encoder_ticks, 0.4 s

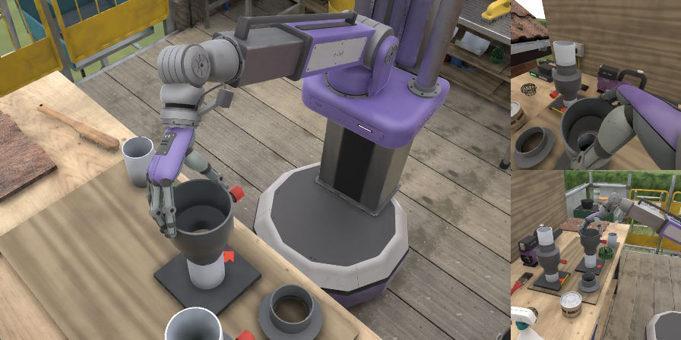R joints 1 113 168 26 -74 11, 759 104 1134, 0 51 -86, 100 0 0, 93, tips 16 -14 121, 22 109 117, 4 106 122, -13 103 120, -28 97 100. Torso joints 546. Base. Camera 1076 483 1779, -51 -42 -75, -63 77 0
2060,3334,168,2342,1207,2176,93,16,-14,121,22,109,117,4,106,122,-13,103,120,-28,97,100,546,0,0,2048

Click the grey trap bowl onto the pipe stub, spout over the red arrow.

2063,3321,166,2358,1214,2161,91,12,30,120,19,71,123,7,77,123,-11,92,123,-28,97,100,547,0,0,2048
